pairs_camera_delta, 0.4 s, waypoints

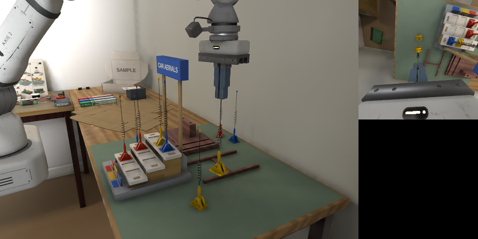R 100 -62 597, 2 94 33, -66 -23 71, 3. Base. Camera 431, -1 -95 -33

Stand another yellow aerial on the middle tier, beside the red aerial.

position x=-89 y=-38 z=+18 rotation rx=-0.6 ry=-24.1 rz=-8.0 grip=-3 | base forward=+0 left=+0 turn_left=+0.0
